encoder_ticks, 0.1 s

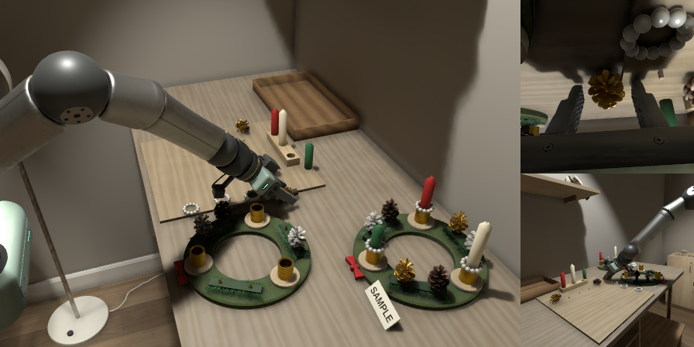R joints 27 51 41 102 61 -25 99, 719 33 912, 69 3 -72, -4 100 0, 50. Torso joints 538. Camera 387 -767 1572, 26 78 -57, 94 -33 -1
2358,2627,2519,3208,2737,1768,3174,50,538

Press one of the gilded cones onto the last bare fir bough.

2359,2628,2519,3208,2734,1768,3175,24,538
